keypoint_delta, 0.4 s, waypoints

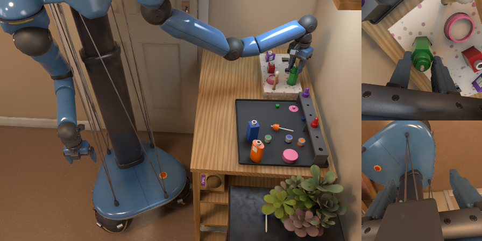R -490 1094 823, -4 99 13, -100 -3 -6, 94. L 488 880 1147, 0 100 0, -64 0 77, 36. Base. Camera 1821, -3 72 69, 100 5 0

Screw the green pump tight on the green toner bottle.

R500500500 L499500500501500471502500529
